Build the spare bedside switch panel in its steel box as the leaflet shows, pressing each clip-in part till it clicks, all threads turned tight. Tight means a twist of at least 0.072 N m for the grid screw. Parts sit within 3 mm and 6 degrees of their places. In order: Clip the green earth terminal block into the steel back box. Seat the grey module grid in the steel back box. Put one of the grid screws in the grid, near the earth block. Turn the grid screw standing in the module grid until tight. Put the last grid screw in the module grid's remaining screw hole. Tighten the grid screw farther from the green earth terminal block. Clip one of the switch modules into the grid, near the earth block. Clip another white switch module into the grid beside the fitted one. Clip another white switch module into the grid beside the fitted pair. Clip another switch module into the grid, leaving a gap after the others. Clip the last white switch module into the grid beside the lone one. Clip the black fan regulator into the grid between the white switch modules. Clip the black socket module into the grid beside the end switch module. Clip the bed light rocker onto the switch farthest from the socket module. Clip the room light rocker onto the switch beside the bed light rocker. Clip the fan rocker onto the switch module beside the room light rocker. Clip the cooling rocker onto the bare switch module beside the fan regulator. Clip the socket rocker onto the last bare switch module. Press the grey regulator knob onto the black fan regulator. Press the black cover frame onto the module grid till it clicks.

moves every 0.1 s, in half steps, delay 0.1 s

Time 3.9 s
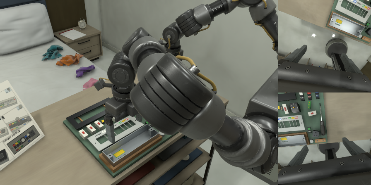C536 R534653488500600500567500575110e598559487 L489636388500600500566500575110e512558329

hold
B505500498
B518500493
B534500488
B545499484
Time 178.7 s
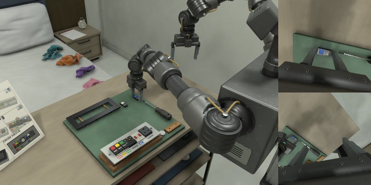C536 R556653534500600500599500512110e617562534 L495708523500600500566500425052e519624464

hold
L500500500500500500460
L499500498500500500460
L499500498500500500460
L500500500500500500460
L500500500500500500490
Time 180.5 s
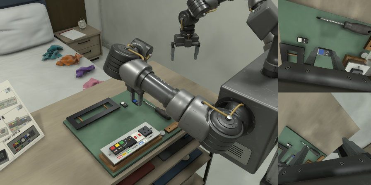C536 R556653534500600500599500512110e617562534 L495690487499600501566501425043e481601431

L501496357e447482388
L503500356e451494385
L500506361e460500391
L500512369498500499500e468504397
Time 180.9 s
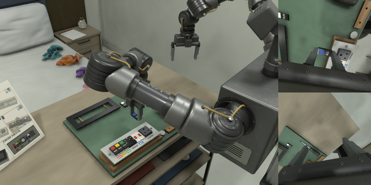C536 R556653534500600500599500512110e617562534 L495688459499600501566501425043e470597408

L502520398
L502524431
L501518467
hold
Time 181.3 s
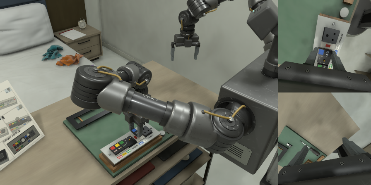C536 R556653533500600500599500512110e617562534 L495691438500600501566501425043e465599391

hold
hold
hold
L500504500
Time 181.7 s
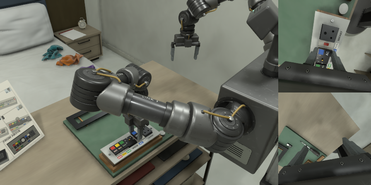C536 R556653534500600500599500512110e617562534 L495692437500600500566500425043e465599390

L500510500
L500514500
L500516500
L500516500
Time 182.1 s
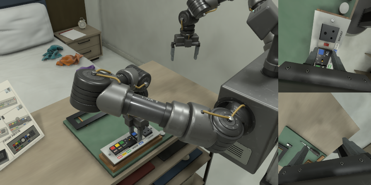C536 R556653534500600500599500512110e617562534 L495694437500600500566500425043e465601391

L500516500
hold
hold
L500508500
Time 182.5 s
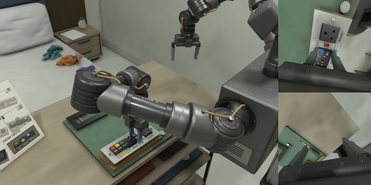C536 R556653533500600500599500512110e617562534 L495695437499600500566500425043e465602391

L500500500
hold
hold
hold
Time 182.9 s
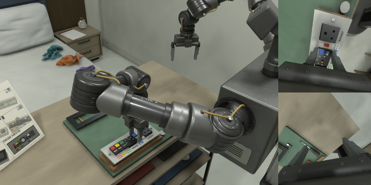C536 R556653534500600500599500512110e617562534 L495695437500600500566500425043e465602391

hold
hold
L500500500500500500510
L500500500500500500509
hold
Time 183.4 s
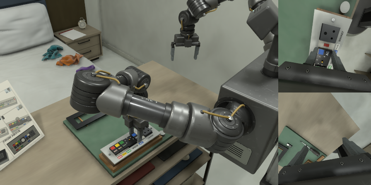C536 R556653534500600500599500512110e617562534 L495695437500600500566500425043e465602391

hold
L500490500
L501476502
L498470515
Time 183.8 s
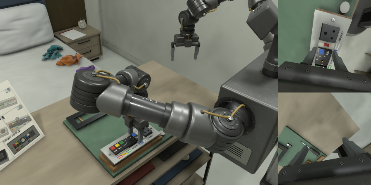C536 R556653534500600500599500512110e617562534 L495695437500600500566500425052e465601391

L492480539
L486494570
L478506597e518500574
L475510614e524504589
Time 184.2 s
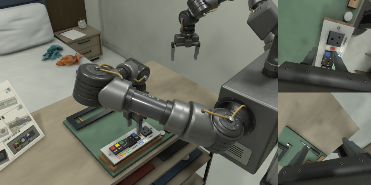C536 R556653533500600500599500512110e617562534 L493691447500600500566500425052e466599395

L472512621e529508594
L475512623e534516596
L475516623e540518597
L475516623e549520599
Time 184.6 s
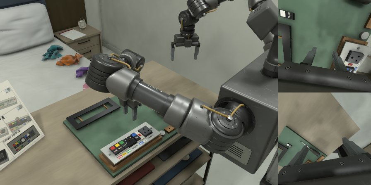C536 R556653534500600500599500512110e617562534 L488693468500600499566499425052e472600414

L473518623e558522600
L474520619
L474522612
L480522594
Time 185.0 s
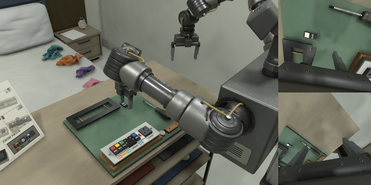C536 R556653534500600500599500512110e617562534 L482697495501600499566499425052e483605435

L484522571
L490516540
L494510516
hold
